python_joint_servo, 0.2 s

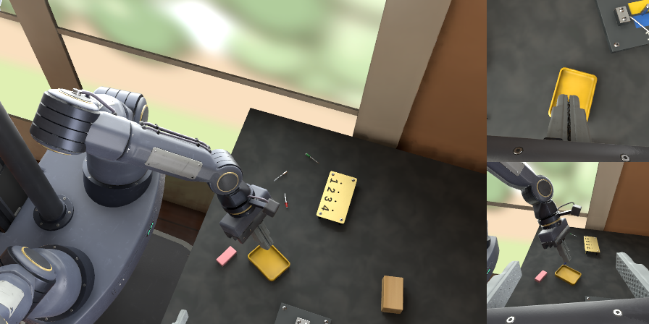R joints 19 22 6 90 49 90 51, 451 -155 266, -6 96 -26, 97 11 20, 110. L joints 103 -54 102 124 77 33 115, 448 91 71, 46 -12 -88, -26 -96 -1, 1. Torso joints 432. Camera 623 -398 1353, -20 44 -87, 92 38 -2
right.servo_j([0.334, 0.392, 0.097, 1.577, 0.853, 1.567, 0.896])
right.gripper.move(0.110)
left.servo_j([1.790, -0.947, 1.786, 2.163, 1.340, 0.581, 2.004])
left.gripper.move(0.001)
torso.move(0.432)

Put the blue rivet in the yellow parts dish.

left.servo_j([1.836, -0.956, 1.866, 2.177, 1.420, 0.550, 1.917])
left.gripper.move(0.000)
